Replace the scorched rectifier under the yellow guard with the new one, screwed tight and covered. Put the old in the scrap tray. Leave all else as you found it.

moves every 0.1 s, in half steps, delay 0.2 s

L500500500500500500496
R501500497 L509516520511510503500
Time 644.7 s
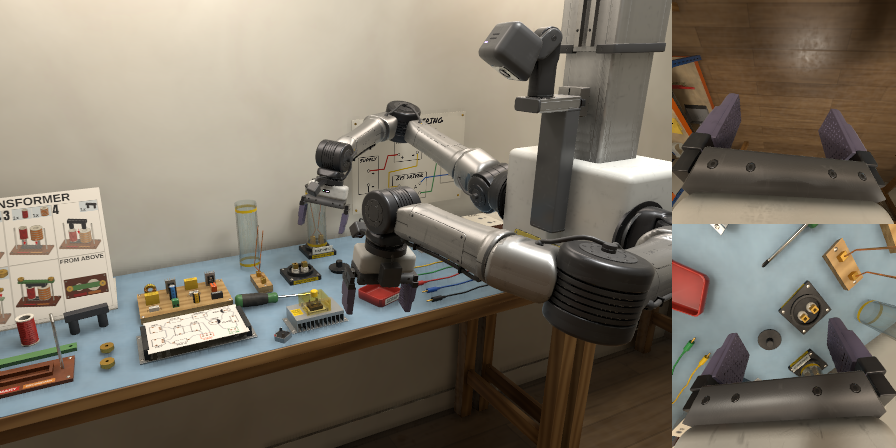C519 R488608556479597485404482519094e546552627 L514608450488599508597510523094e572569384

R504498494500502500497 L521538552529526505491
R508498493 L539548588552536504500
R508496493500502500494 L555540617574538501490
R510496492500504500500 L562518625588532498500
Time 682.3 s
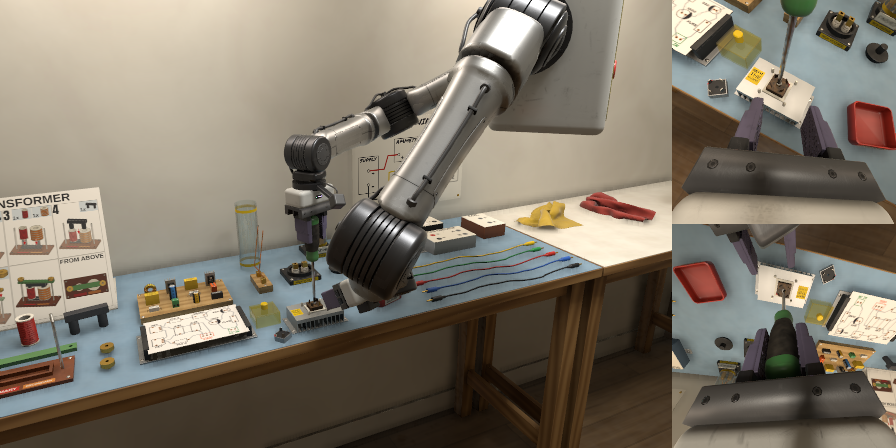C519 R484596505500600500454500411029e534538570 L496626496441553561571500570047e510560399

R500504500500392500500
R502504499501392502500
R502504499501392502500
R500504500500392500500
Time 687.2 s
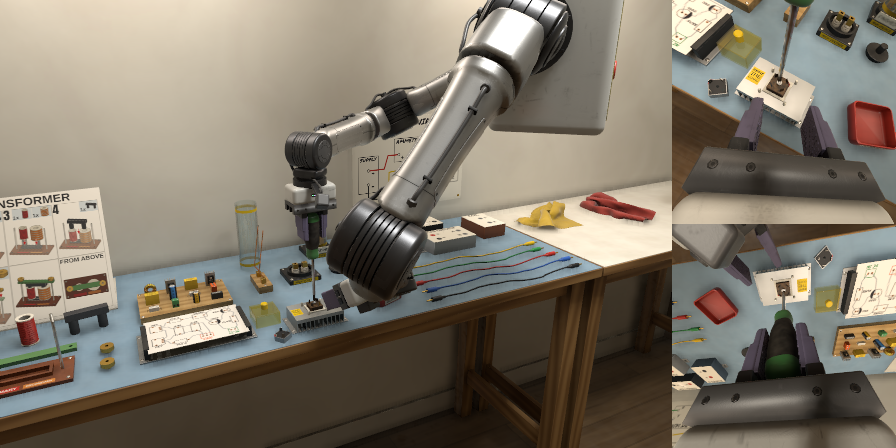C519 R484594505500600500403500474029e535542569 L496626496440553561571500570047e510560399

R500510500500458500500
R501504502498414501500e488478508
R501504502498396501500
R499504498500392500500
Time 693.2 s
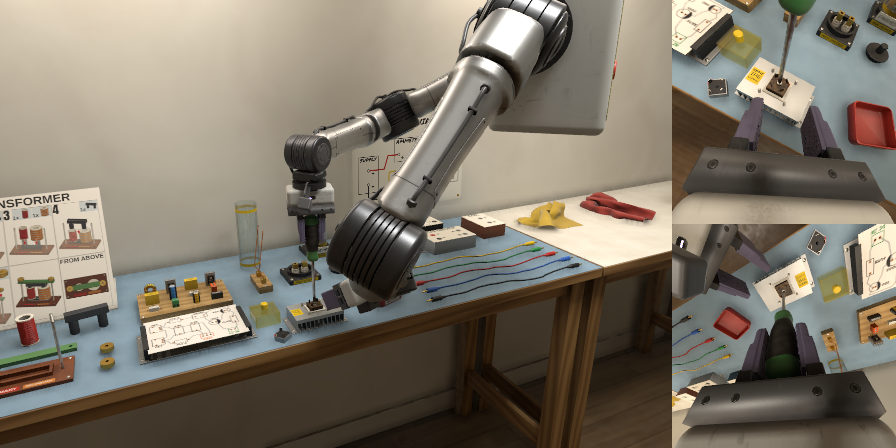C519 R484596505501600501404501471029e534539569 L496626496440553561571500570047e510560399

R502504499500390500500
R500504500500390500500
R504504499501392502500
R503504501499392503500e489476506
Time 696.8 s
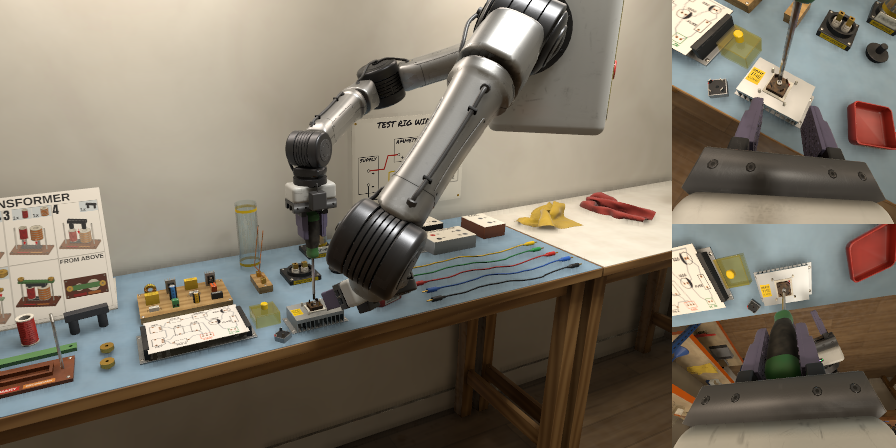C519 R485594506500600500598500522029e527522571 L496626496441553561571500570047e510560399

R499500498500608500500
R499500498500608500500
R501500497500608500500e504512501
R499500498500606500500
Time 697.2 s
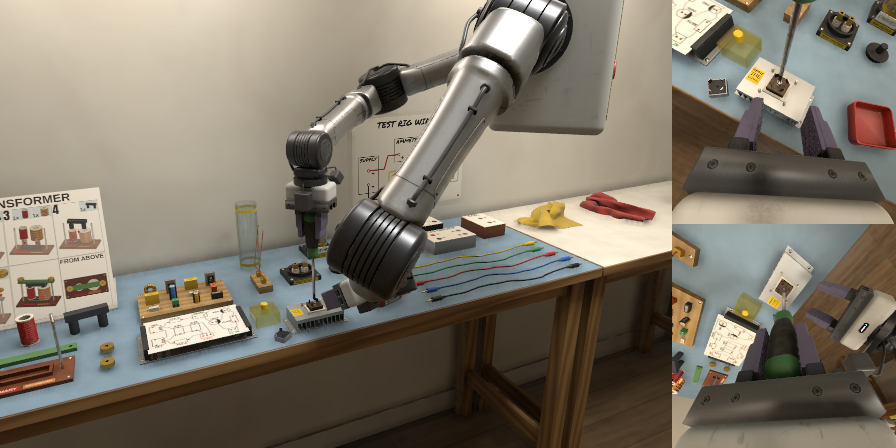C519 R485594506500600500583500445029e528526571 L496626496441553561571500570047e510560399

R499498498500606500500
R499500498500606500500
R499500498500606500500e509516503
R498500501500608500500
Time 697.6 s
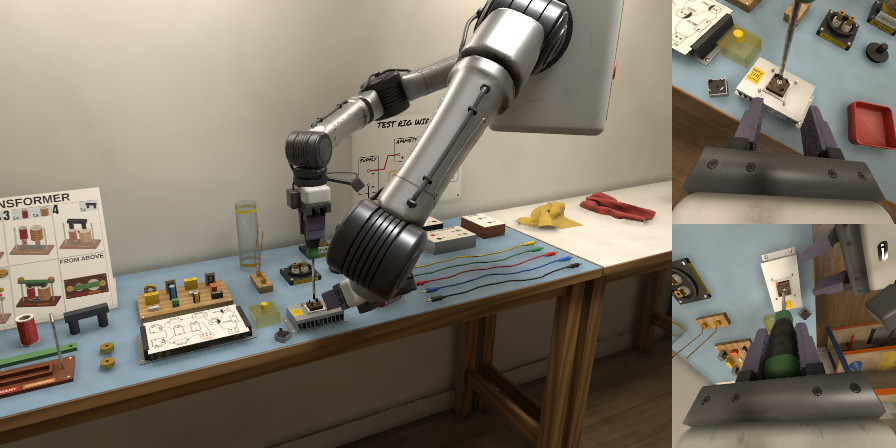C519 R485594505500600500519500402029e530530571 L496626496441553561571500570047e510560399

R498500501500608500500
R500500500500606500500e511520503
R499500498500606500500
R502500499501608502500
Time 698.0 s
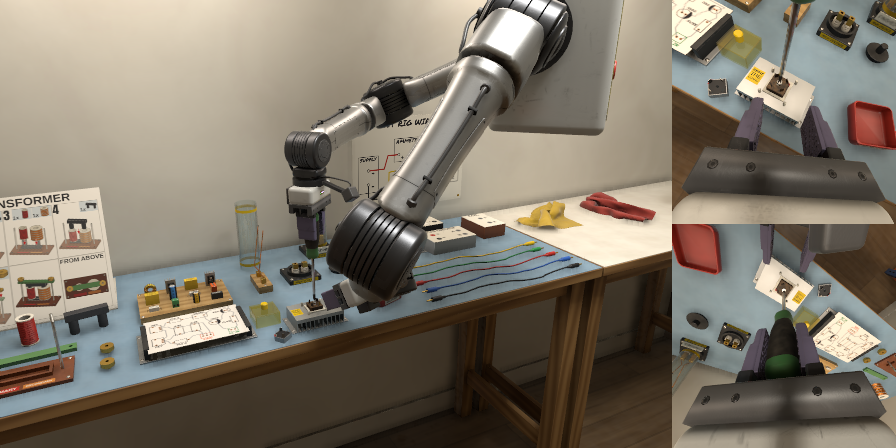C519 R485594505500600500442500418029e531534570 L496626496441553561571500570047e510560399

R501500497501608502500e513522500
R498500501500600500500
R498508501500562500500
R500514500500514500500
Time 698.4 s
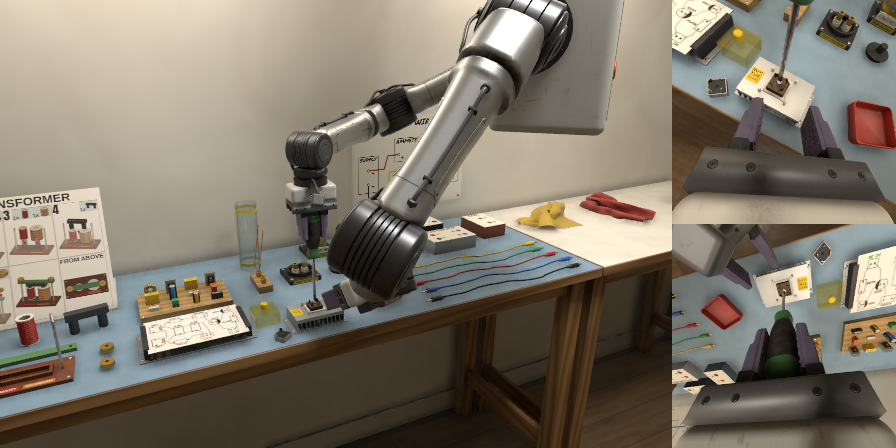C519 R484594505500600500401500489029e534539569 L496626496441553561571500570047e510560399

R500510500500460500500
R502504499500416500500e489478506
R501504502498396501500
R501504502498392501500
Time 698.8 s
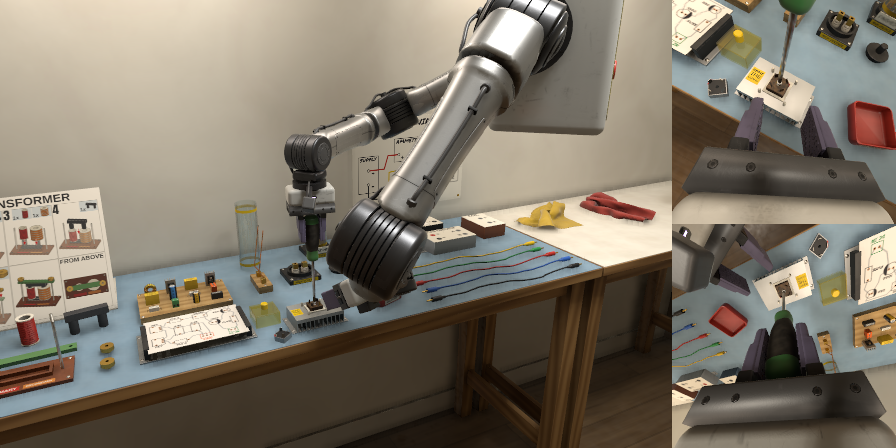C519 R484596505500600501408500462029e533538569 L496626496440553561571500570047e510560399

R500504500500392500500e491476503
R502504499501392502500
R504504499501390502500
R500504500500390500500e492478502
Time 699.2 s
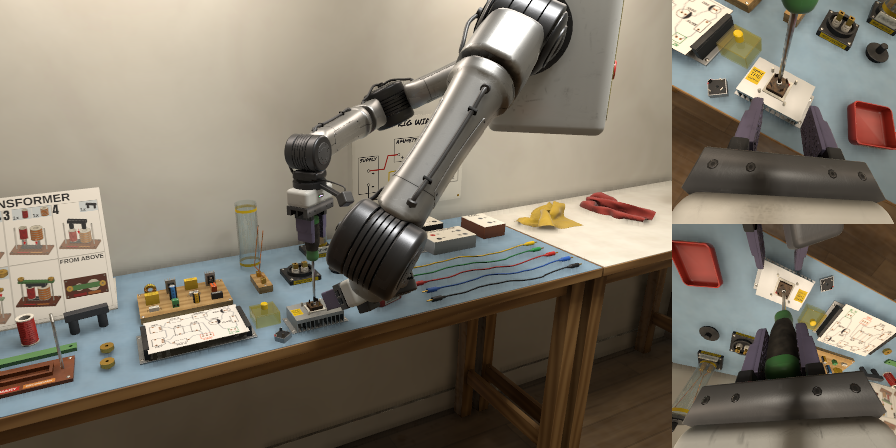C519 R485596505500600500463500407029e531533570 L496626496440553561571500570047e510560399

R500504500500390500500
R500504500500392500500
R503504503499392503500e492482502
R501504502498392501500
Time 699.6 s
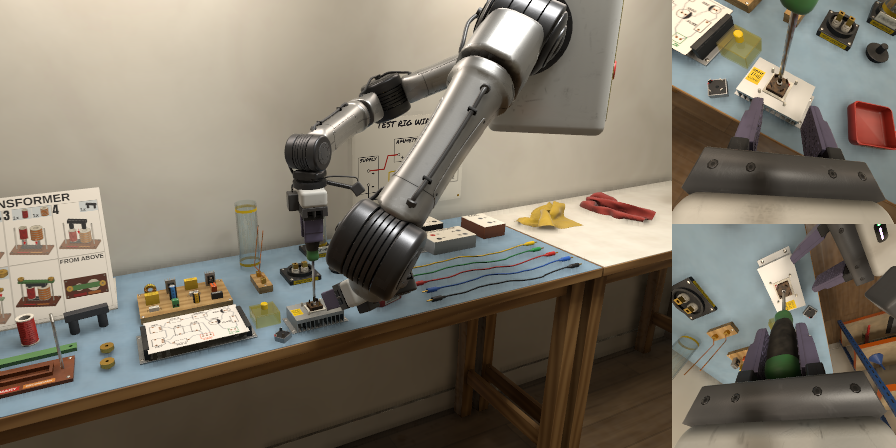C519 R485596505500600500541500409029e529529570 L496626496441553561571500570047e510560399

R500504500500390500500
R502504499501390502500e492482496
R502504499501390502500
R500504500500392500500
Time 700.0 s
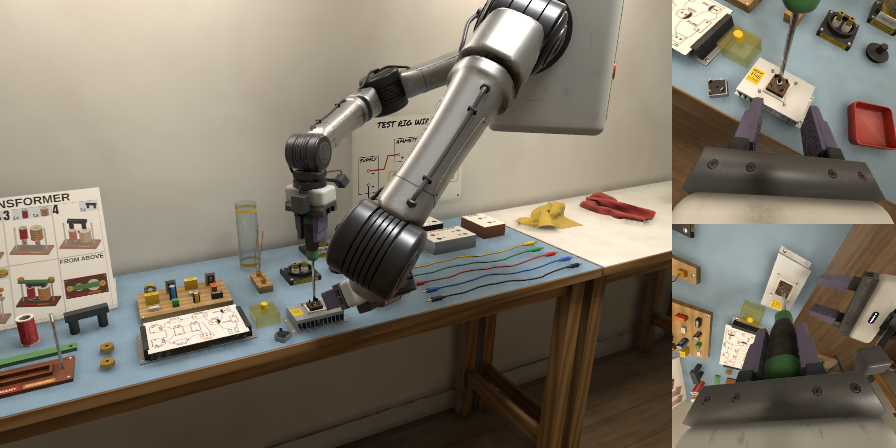C519 R485596506500600500597500476029e528525571 L496626496440553561571500570047e510560399

R498504501500392500500
R500504500500390500500e495484497
R500504500500392500500
R500504500500392500500
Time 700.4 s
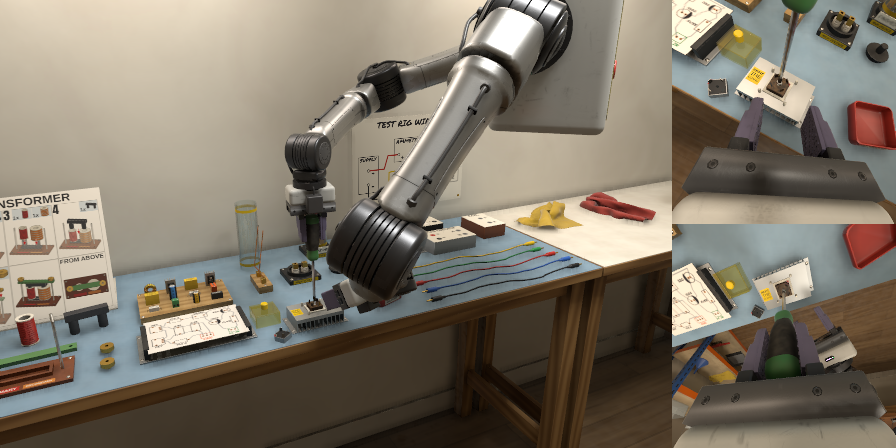C519 R484595506500600500590500545029e527522570 L496626496441553561571500570047e510560399

R499504503498392501500e496488499
R500504500500390500500
R502504499501392502500
R502504499501398502500
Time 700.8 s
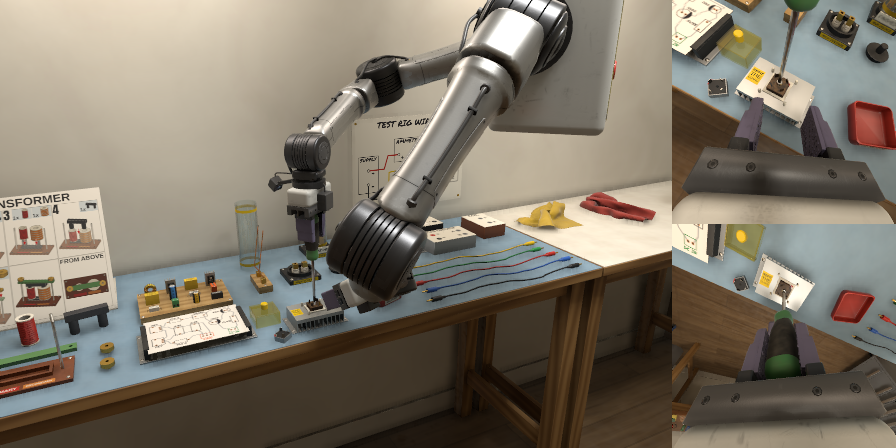C519 R484595506500600500521500598029e526519569 L496626496440553561571500570047e510560399

R500504500500436500500
R500504500500476500500
hold
hold
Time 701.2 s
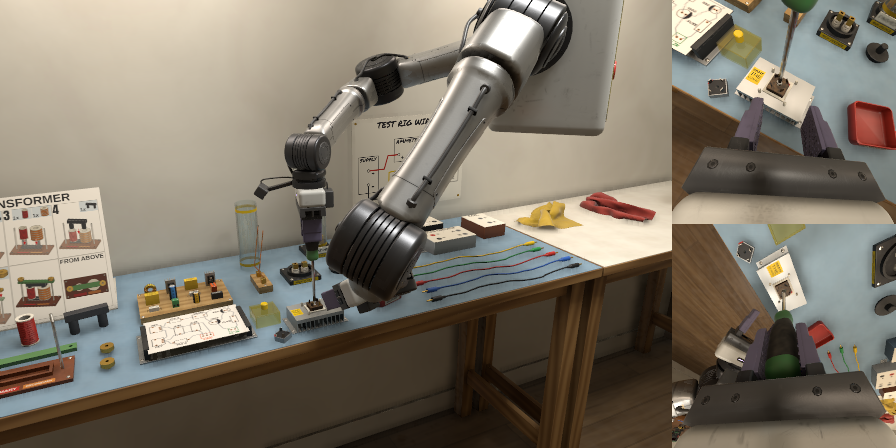C519 R484595506500600500483500599029e526519569 L496626496440553561571500570047e510560399

R500496500
R498488501500506500500e499488503
R500488500500544500500e498490501
R500496500500586500500e501500502
R503500501500604500500
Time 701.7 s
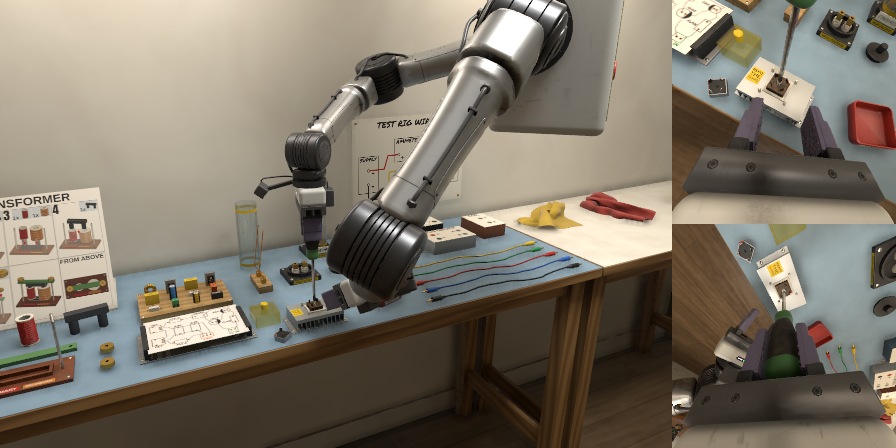C519 R484594506500600500489500599029e525517569 L496626496441553561571500570047e510560399

R501500502500606500500
R502500499500608500500e503508501
R502500499500608500500
R500498500500608500500
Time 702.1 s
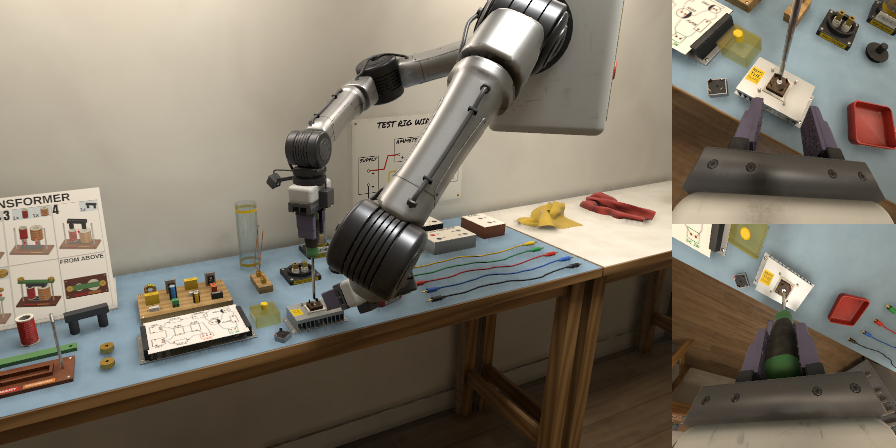C519 R484594506500600500560500580029e526519570 L496626496441553561571500570047e510560399

R502500499500608500500
R502500499500610500500e503510501
R499500498500608500500
R500500500500608500500
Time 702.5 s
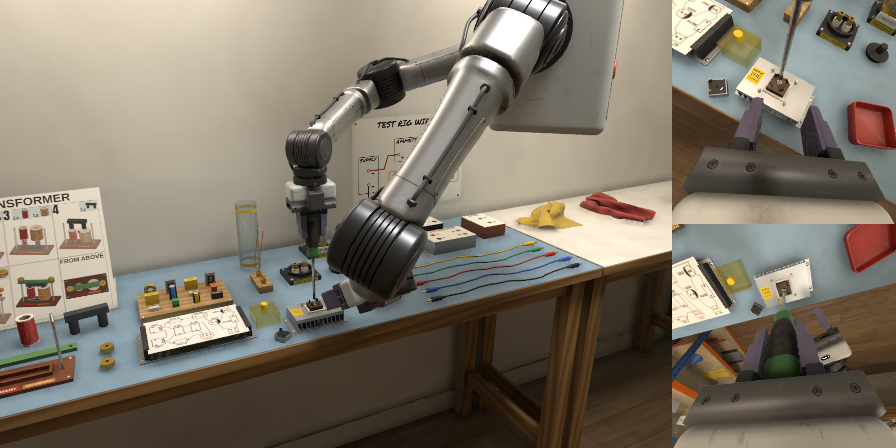C519 R485594506500600500599500511029e527522571 L496626496441553561571500570047e510560399

R502500499500610500500e505514503
R501500497500608500500
R499500498500608500500
R499500498500608500500e506516500
